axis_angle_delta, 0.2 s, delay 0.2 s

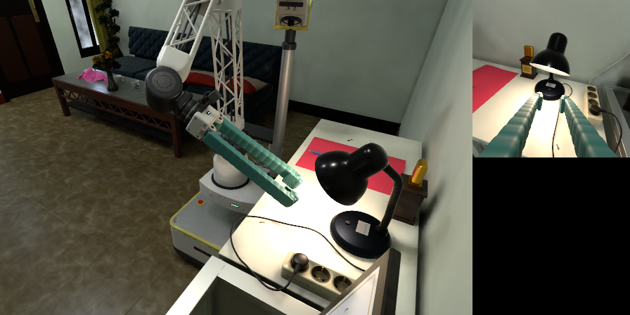R 514 454 116, -17 83 -53, 98 20 0, 50. Camera 1080 610 581, -73 -41 -55, -50 86 2

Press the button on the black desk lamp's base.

done
